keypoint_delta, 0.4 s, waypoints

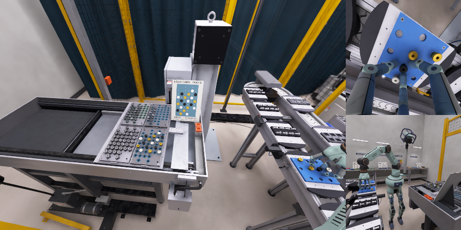R 698 585 277, 0 100 -1, 10 1 100, 29, tips 0 -22 146, 20 11 147, -20 11 146. Base. Camera 626, 0 66 75, 100 0 0

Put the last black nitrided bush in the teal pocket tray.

R500500500502500512499500488t500507500i493497500m505497500 B500500500
